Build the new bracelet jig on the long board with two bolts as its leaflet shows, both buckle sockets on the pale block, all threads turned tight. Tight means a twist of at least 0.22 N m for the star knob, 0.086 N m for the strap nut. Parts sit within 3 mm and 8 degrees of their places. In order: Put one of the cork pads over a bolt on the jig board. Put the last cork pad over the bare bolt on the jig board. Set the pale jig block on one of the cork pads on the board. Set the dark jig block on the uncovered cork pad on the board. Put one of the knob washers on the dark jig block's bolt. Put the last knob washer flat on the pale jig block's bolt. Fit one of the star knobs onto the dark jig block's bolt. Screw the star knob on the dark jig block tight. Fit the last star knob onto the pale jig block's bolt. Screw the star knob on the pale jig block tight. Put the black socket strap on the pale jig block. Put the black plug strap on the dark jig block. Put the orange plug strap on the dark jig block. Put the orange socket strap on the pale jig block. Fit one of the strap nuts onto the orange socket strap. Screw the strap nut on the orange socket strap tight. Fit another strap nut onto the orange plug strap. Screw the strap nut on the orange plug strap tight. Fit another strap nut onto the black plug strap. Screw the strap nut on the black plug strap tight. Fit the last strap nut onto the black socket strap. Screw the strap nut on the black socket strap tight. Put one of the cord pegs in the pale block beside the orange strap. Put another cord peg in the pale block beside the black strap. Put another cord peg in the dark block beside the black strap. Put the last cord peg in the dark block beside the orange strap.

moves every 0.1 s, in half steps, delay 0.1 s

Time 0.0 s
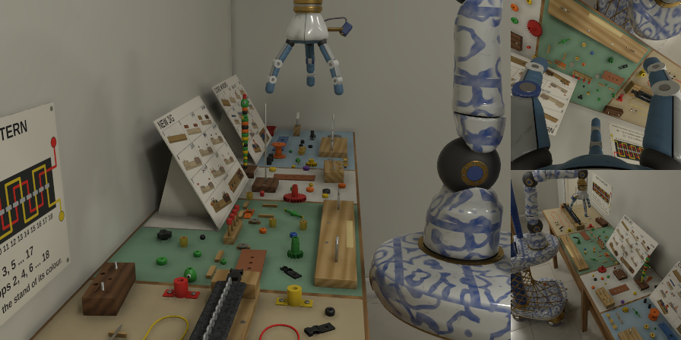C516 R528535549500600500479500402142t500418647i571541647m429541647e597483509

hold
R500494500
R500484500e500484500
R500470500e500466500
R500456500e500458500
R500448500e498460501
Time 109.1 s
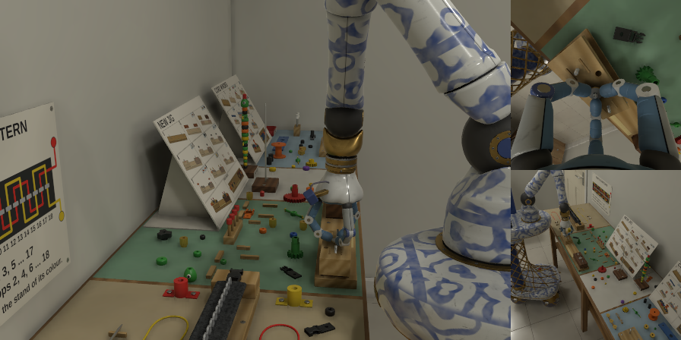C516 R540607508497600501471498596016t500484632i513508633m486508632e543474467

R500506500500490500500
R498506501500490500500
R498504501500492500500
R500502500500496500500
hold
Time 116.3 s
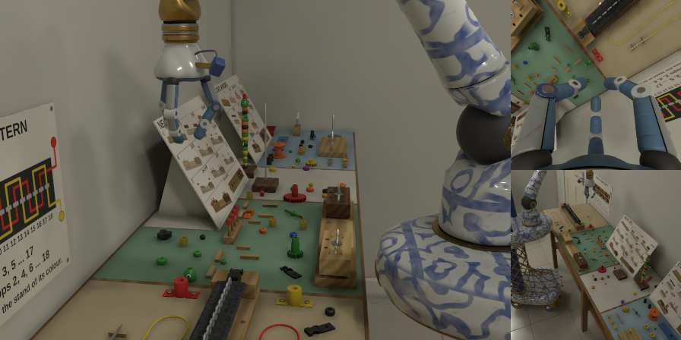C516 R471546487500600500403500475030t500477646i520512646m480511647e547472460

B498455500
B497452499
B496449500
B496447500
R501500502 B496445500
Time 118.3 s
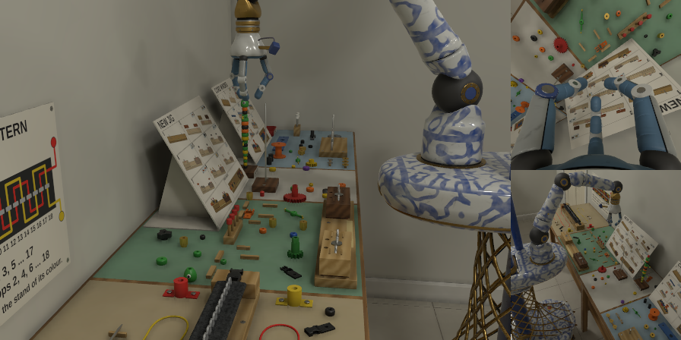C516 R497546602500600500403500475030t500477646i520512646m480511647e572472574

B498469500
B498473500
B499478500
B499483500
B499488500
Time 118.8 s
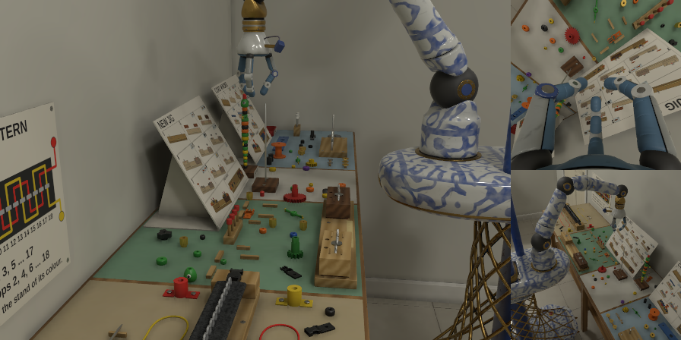C516 R499546615500600500403500475030t500477646i520512646m480511647e575472588

B500493500
B500497500
B500494500
B501487500
B502478500
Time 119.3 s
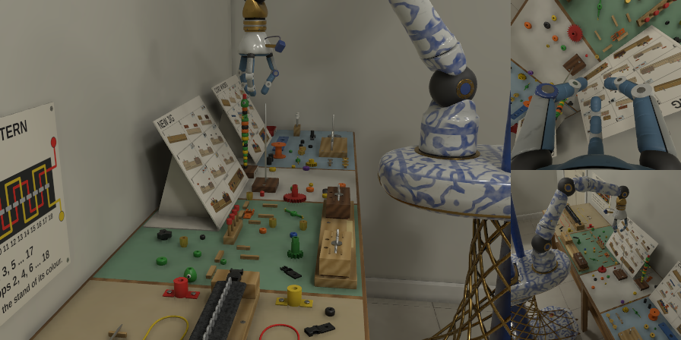C516 R500546619500600500403500475030t500477646i520512646m480511647e576472592

B502470499
B502463499
B503457499
B503451499
B503446499
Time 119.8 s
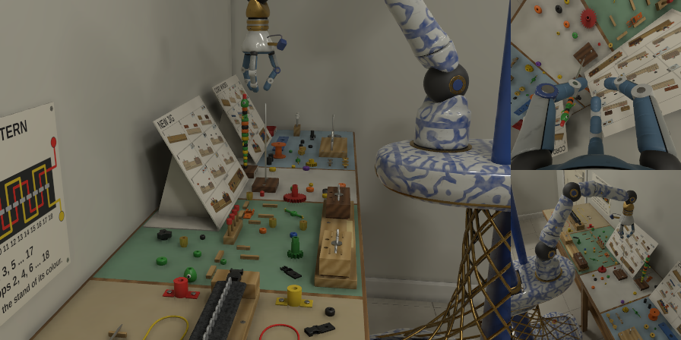C516 R502546642500600500403500476030t500477646i520512646m480511647e578472614

B504443499
B504442499
B504441499
B504440499
B504442499
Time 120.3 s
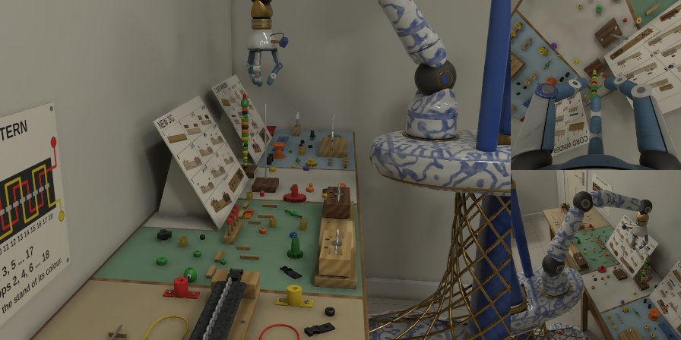C516 R505546675500600500403500476030t500477646i520512646m480511647e581472647

B503446499
B503451500
B503455500
B502462499
B502469499
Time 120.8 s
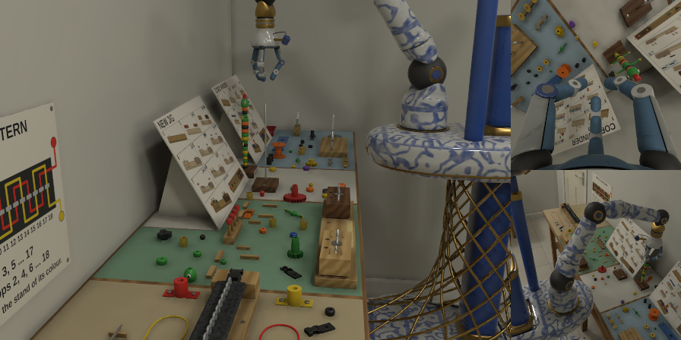C516 R508546702500600500403500476030t500477646i520512646m480511647e583472673

B502476500
B501485500
hold
hold
hold
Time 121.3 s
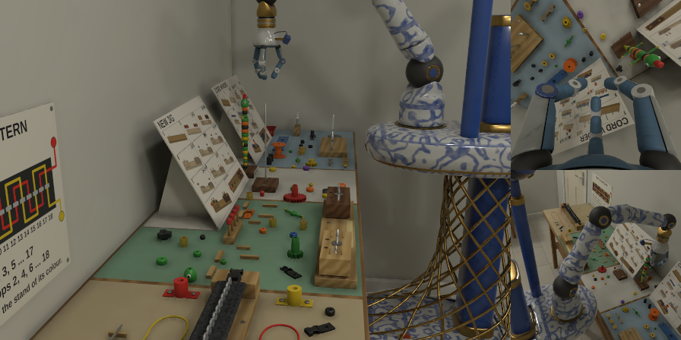C516 R509546708500600500403500476030t500477646i520512646m480511647e584472680

hold
hold
hold
hold
hold
R479510488502506499500
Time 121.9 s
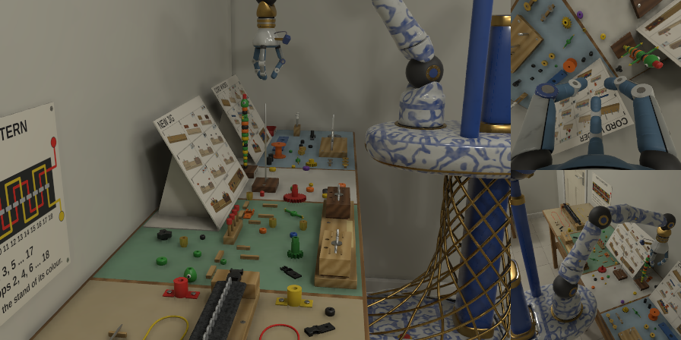C516 R508546708500600500403500476030t500477646i520512646m480511647e584472680

R456522477503510501500
R441532470505514502500
R438536468505516502500
R436540468504514503500
R439544474504512503500
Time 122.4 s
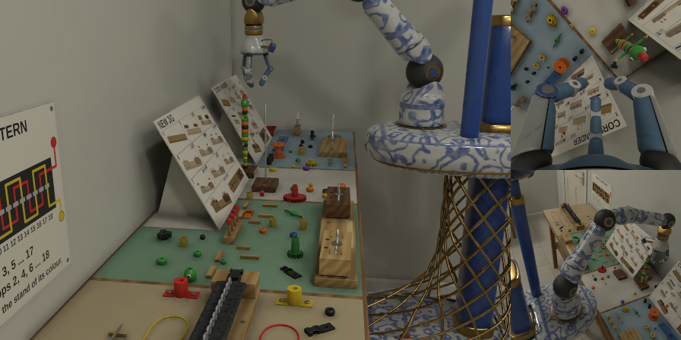C516 R495553701500600503401501488030t500477646i520512646m480511647e571483676

R445546482502512504500
R449552487503508505500
R452554492503506505500
R453556494501506506500
R454558496501506506500
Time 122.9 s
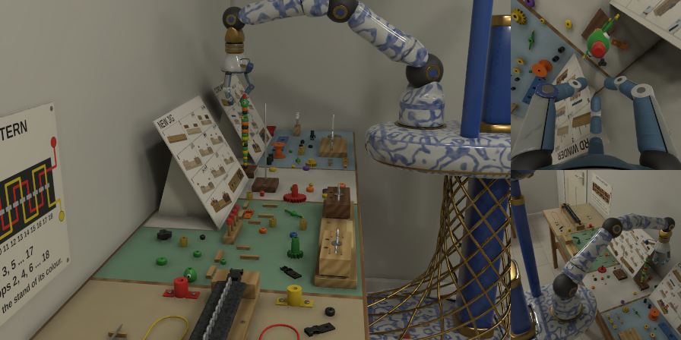C516 R480567697498600506400498496030t500477646i520512646m480511647e559497676

R454558496501506506500
R454560496502506504500
R459560497502506504500
R470560501501504502500
R483556506500504500500
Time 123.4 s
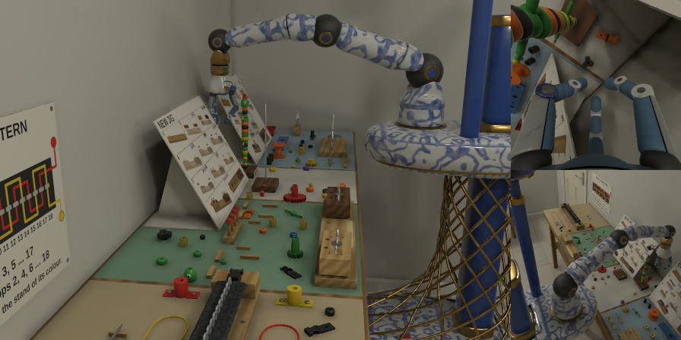C516 R468584696496600508400496502030t500477646i520512646m480511647e550516679

R495554509502504499500
R506550513503504496500
R513548514502504495500
R514548515501504493500
R514550515503502492500
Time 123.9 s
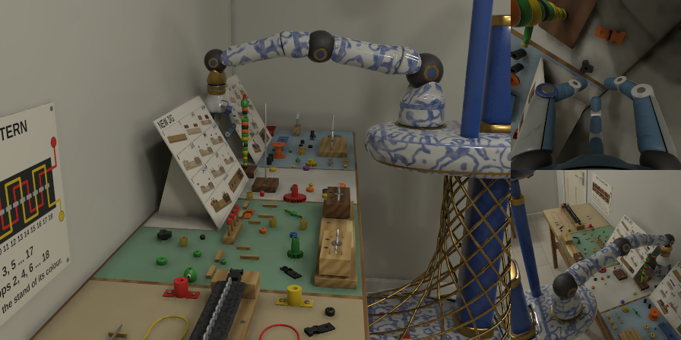C516 R469598699500600510400500506030t500477646i520512646m480511647e548524681

R513546514503502492500
R511538510502504495500
R509526509501502497500
R504512505
R501504502
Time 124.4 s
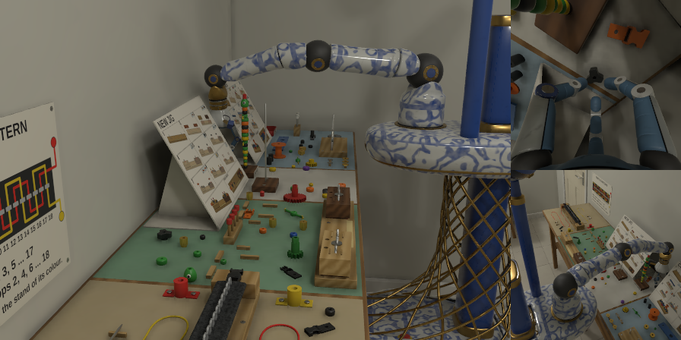C516 R472609702506599511400505508030t500477646i520512646m480511647e547530682

hold
hold
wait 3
R505518502495500498500
R509534505488500499500
R505534506491500500500
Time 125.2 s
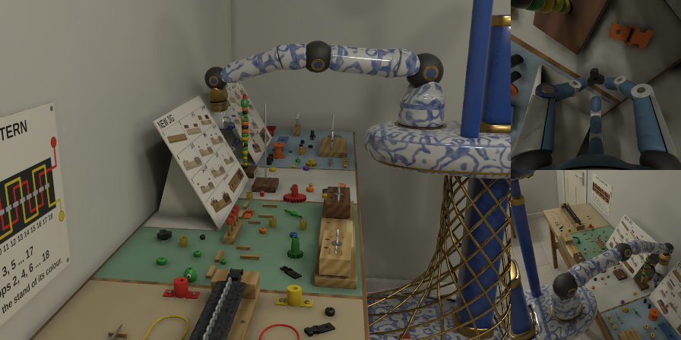C516 R473612702507599509400506508030t500477646i520512646m480511647e547531684

R504526503496500500500
R500522500
R500520500
hold
R500502500
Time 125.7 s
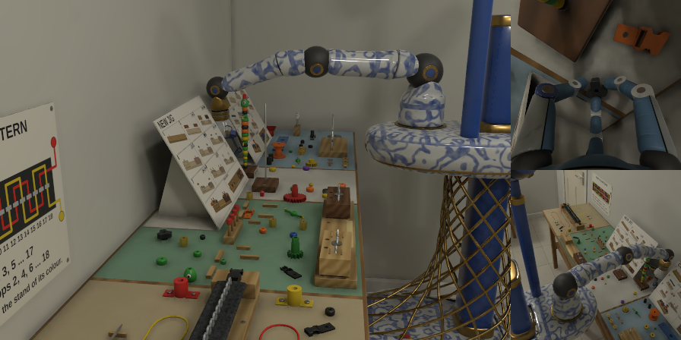C516 R473619703507600505400506507030t500477646i520512646m480511647e546535685

hold
hold
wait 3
Rt500504500i496497500m504498500
hold
Rt500504500i496497500m504497500
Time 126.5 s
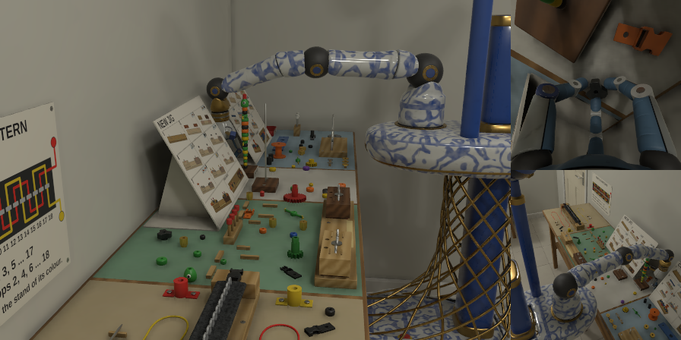C516 R473619703507600505400506507025t500480646i517510647m482510647e546535685

Rt500504500i496498500m505497500
Rt500504500i496498500
Rt500504500i496498500m505497500
Rt500501500i499500500m501499500
Rt500506497i492495495m509495495
Rt500512494i484491490m516491490
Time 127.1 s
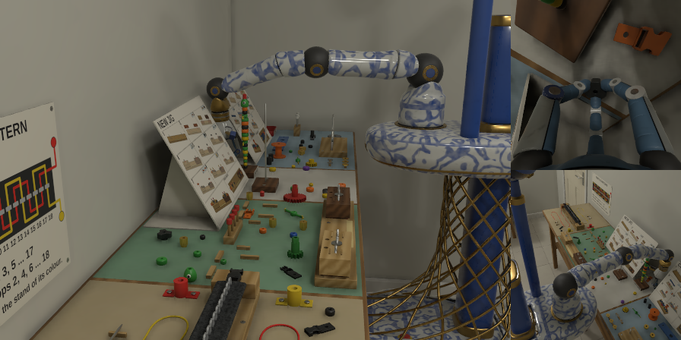C516 R473618703507600505400506507017t500483647i514508647m486508648e546534685

Rt500516491i480488486m521488486
Rt500515492i481489488m520489487
hold
hold
R500486500i481490489
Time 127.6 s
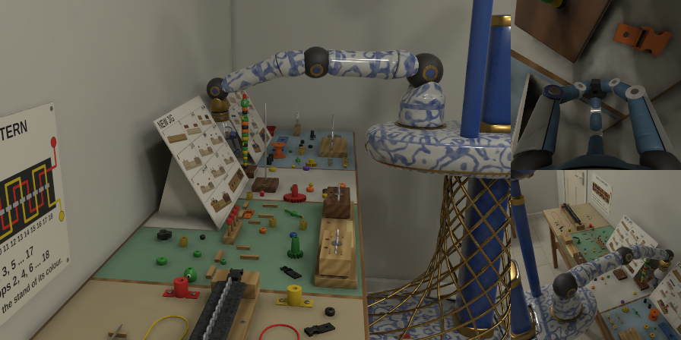C516 R473619703507600505400506507013t500485645i513507646m488507646e546535685

R499472498502500499500
R498460496506500499500
R493454495509500500500
R489446490506500504500e506478480
R484440485503498507500
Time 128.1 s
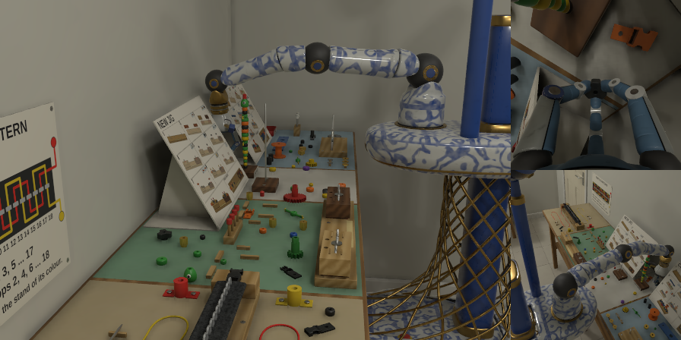C516 R472609702506599510400505508013t500485645i513507646m488507646e547529682

R482434482500496509500
R482432480498496510500
R485430483497496508500
R492428484497494508500
R509426491496494506500
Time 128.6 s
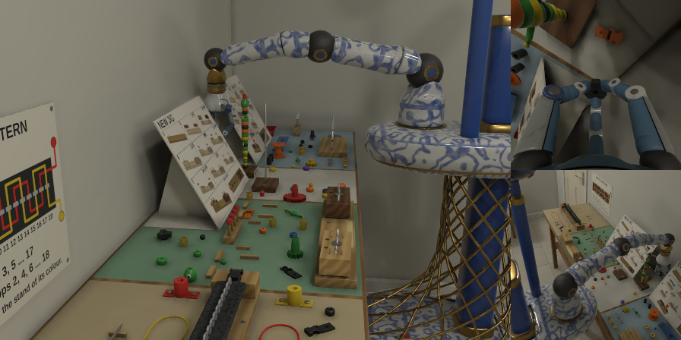C516 R467590697497600509400497504013t500485645i512507646m488507646e550518679

R528426498496494502500
R541428503498494496500
R550430507500494496500
R554430507498492496500
R556432506497492495500
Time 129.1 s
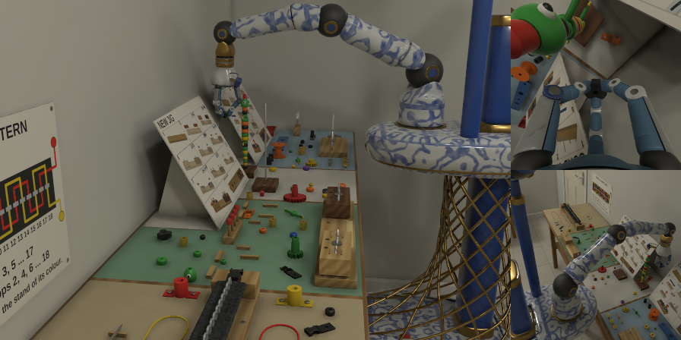C516 R477570697496600506400496498013t500485645i512507646m488507646e560496676

R559436507499490494500
R563444507499486494500
R582456510497474495500e562434495
R600472510495460494500
R612486513496454495500
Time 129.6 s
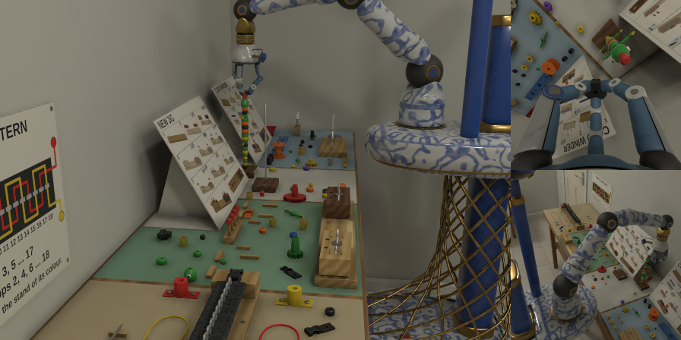C516 R497556699499600503402499480013t500485645i512507646m488507646e577477676

R616498515498452496500
R614518521500456496500
R608536526500466496500
R600548532503474496500
R597554536505480497500
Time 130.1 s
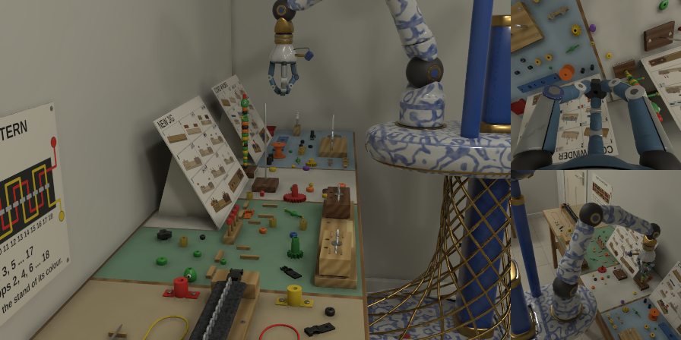C516 R527561704499600501417500444013t500485645i512507646m488507646e600463682

R597556536505482497500
R598556538505480497500
R595554537505482497500
R594554535505482497500
R585548530505484497500
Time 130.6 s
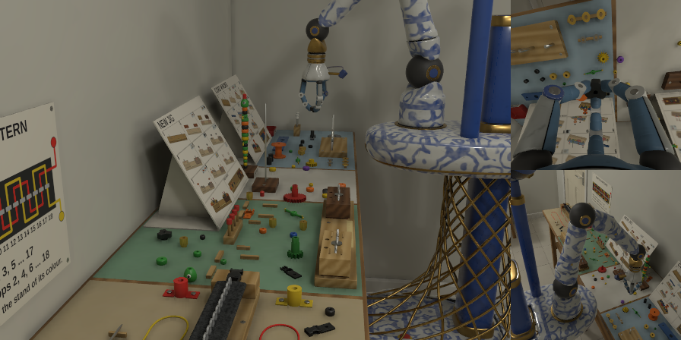C516 R554577714499600506429503430013t500485645i512507646m488507646e611460687

R572540525504486498500
R551530518504490498500
R529518510503494496500
R513508505
R504502503500500500500
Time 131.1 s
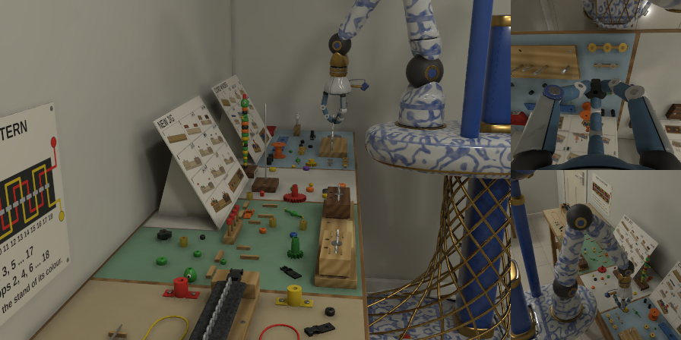C516 R569585719500600508436506423013t500485645i512507646m488507646e613459689

hold
hold
hold
B500502500
B500506500
B500511500
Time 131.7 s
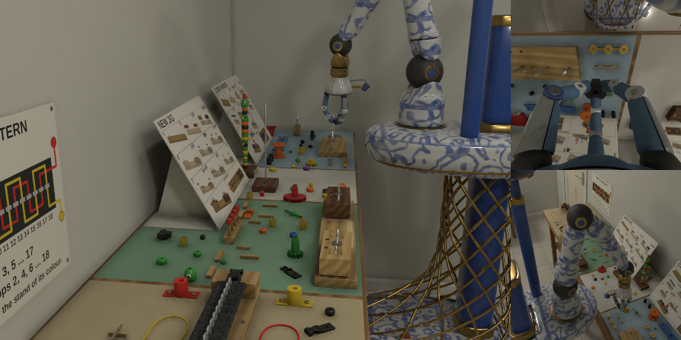C516 R569585719500600508436506423013t500485645i512507646m488507646e613459687

B500515500
B499519500
B499523501
B500527501
B500531500
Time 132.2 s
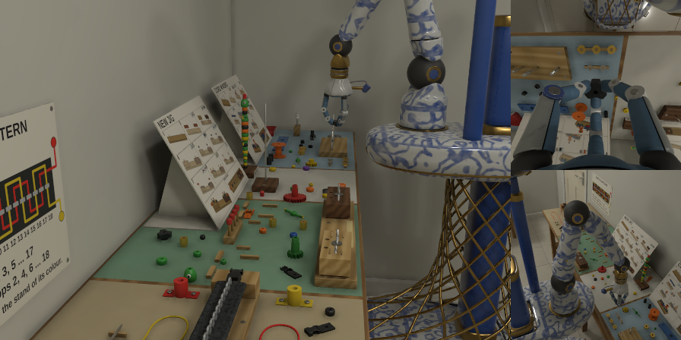C516 R568585708500600508436506423013t500485645i512507646m488507646e611459676

B499534500
Rt500513493i481491488m519488487 B499538500
B499541501
B499544501
B499546500
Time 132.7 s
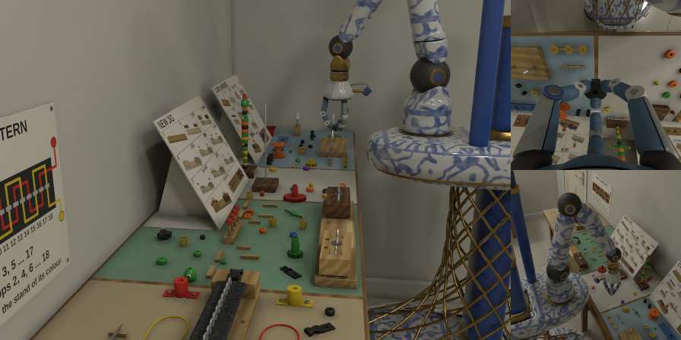C516 R564585688500600508437506423013t500485645i512507646m487507646e608459654

B499548500
B499549501
B499551501
B499552501
B499553501
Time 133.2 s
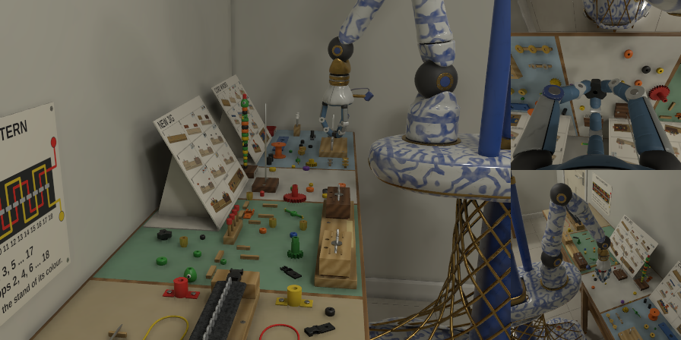C516 R561585660500600508437506423013t500485645i512507646m487507646e604459627

B499553500
B499553500
B499553501
B499551501
B499550500
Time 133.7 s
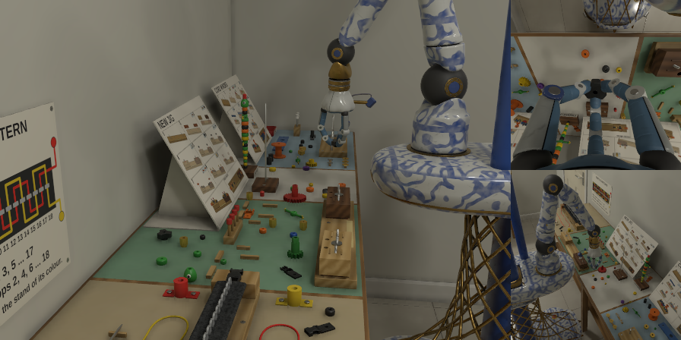C516 R556585631500600508437506423013t500485645i512507646m487507646e600459598

B499549500
B499546501
B499544501
B499540500
B499538500
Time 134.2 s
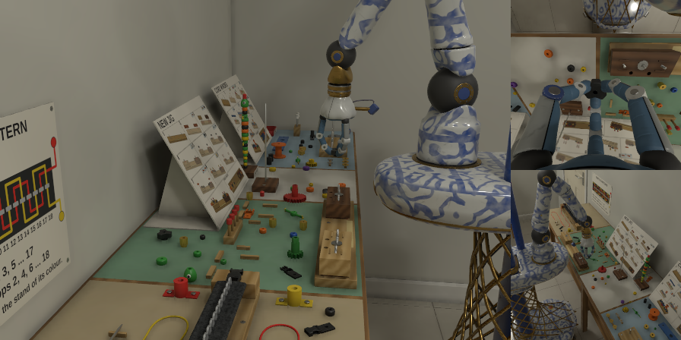C516 R553585605500600508437506423013t500485645i512507646m487507646e596459573

B499535501
B499532501
B500527500
B500524500
B499520500
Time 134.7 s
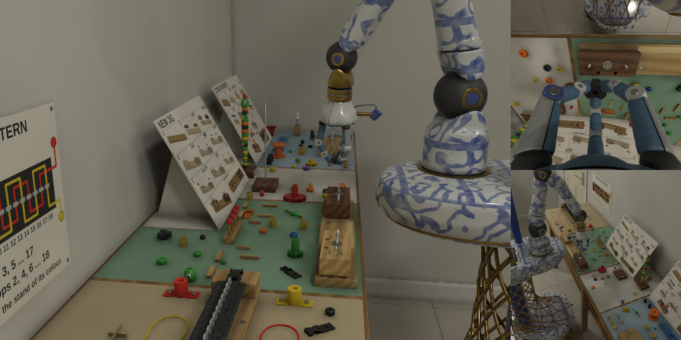C516 R550585588500600508437506423013t500485645i512507646m487507646e594459556

Ri482491489m520489487 B499515500
B500511500
B500507500
hold
hold
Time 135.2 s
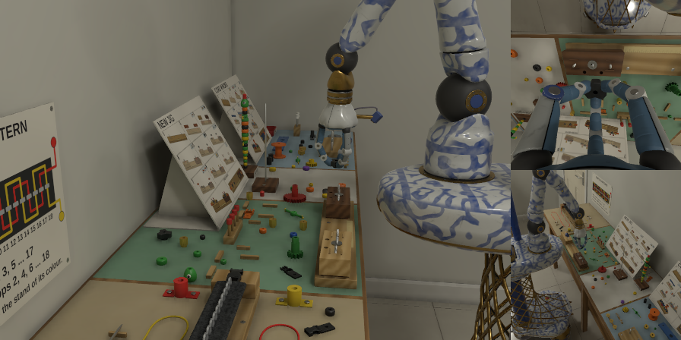C516 R550585581500600508437506422013t500485645i512507646m487507646e594459551

hold
hold
hold
hold
R503510507500512500500
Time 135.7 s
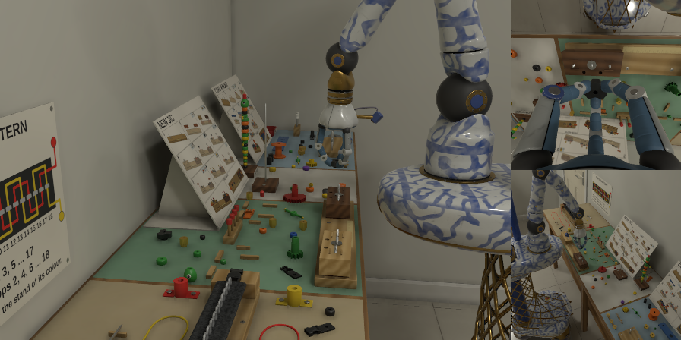C516 R550585581500600508437506422013t500485645i512507646m487507646e594459551

R508522512498524501500
R509526514498528501500
R509526514498528501500
R507520510500522500500
R505512506500514500500
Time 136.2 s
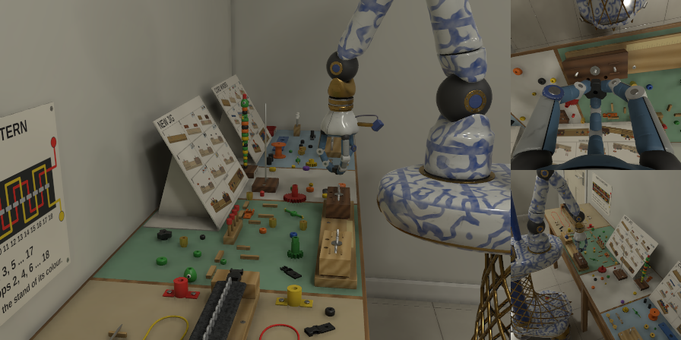C516 R552591584501600507422505438013t500485645i512507646m487507646e586461551

hold
R501500502
hold
hold
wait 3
R500516500
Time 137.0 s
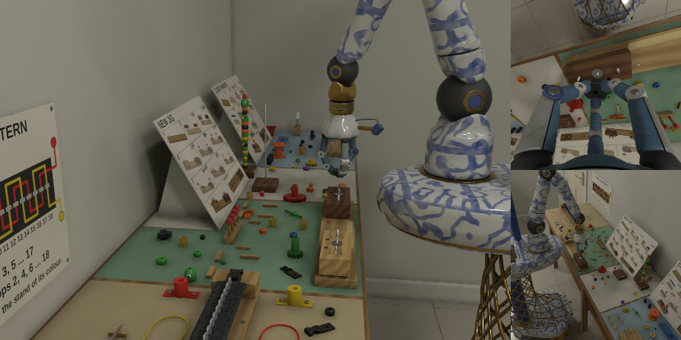C516 R552592585501600507419505441013t500485645i512507646m487507646e585462552

R500532500499502498500m521490486
R497532499
R499522498498500501500
R502516499
R501512502
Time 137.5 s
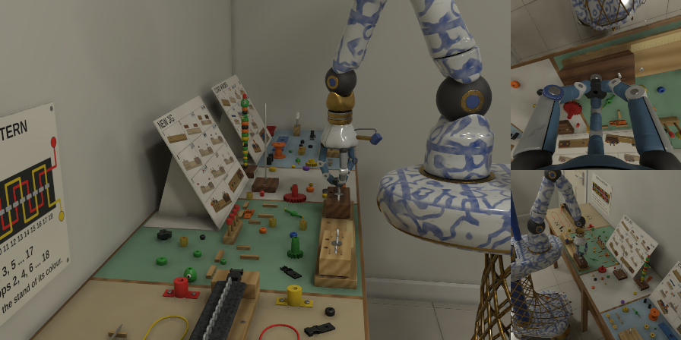C516 R552599585502600506419505442013t500485645i512507646m488507646e577465554

R500510500
R500508500
R500506500
hold
hold
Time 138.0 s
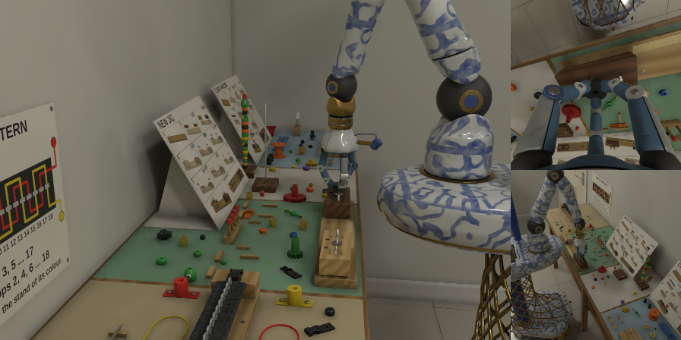C516 R552602585502600506419505442013t500485645i512507646m488507646e575466555

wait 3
Rm520489487
hold
hold
R500504500
R500510500500502500500
R500508500500516500500
R498502501500534500500
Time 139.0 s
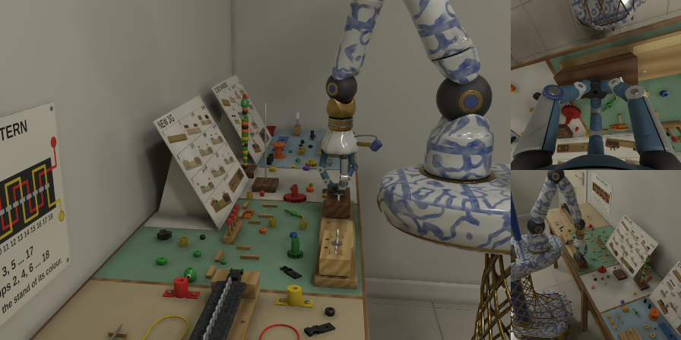C516 R552603585502600506418505444013t500485645i513506646m488507646e573467555

R498500501500558500500
R498500501500580500500
R498502501500600500500e475512470
R499502503502610499500
R499500503502610499500
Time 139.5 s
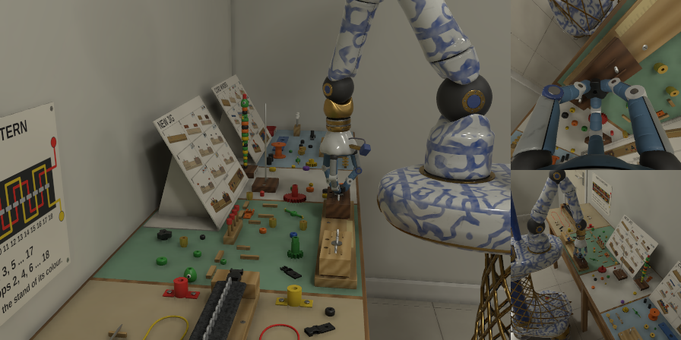C516 R552603585505600503401505512013t500485645i513506646m488507646e568469549

R501500502500612500500
R501502502500612500500t500514493i481493490m519488487
R501502502500612500500
R501500502500612500500e478516477
R503500501502612499500
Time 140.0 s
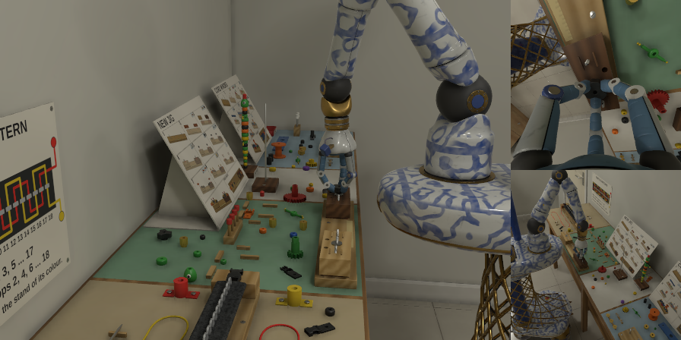C516 R552603585505600496464506593013t500485645i513506646m488507646e562473544

R503502501502612499500
R503502501500610500500
R503500501500612500500
R503500501502612499500e483516475
R502502499502610499500
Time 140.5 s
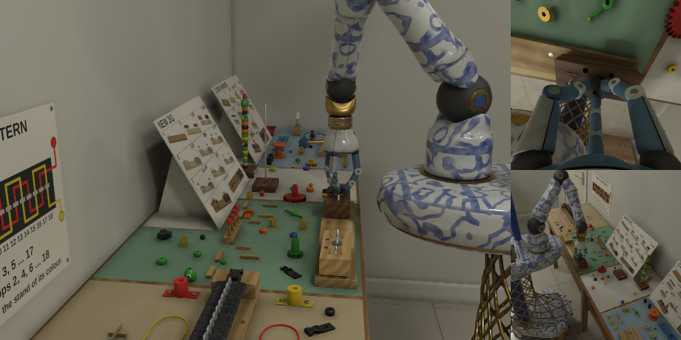C516 R552603585500600493565505575013t500485646i513506646m488506646e558477538

R502502499500614500500
R502500499500614500500e487518468
R502500499500610500500
R502502499502612499500
R502500499500604500500e491522462
